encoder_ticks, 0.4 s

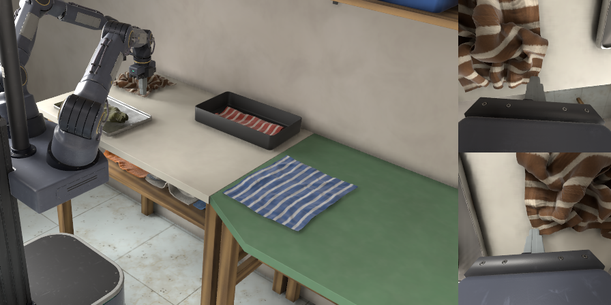R joints -35 73 -12 45 -6 71 -65, 584 101 23, 2 0 -100, 99 13 2, 0. L joints 19 49 22 70 -40 67 -91, 588 292 25, 2 -1 -100, -97 23 -2, 0. Torso joints 417. Base. Camera -833 -1445 919, 69 53 -49, 64 -77 7
1650,2883,1907,2561,1978,2855,1313,0,2268,2603,2304,2843,1593,2805,1015,0,417,0,0,2048

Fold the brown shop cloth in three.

1654,2892,1908,2530,1979,2886,1309,29,2261,2607,2303,2828,1595,2825,1012,25,417,0,0,2048
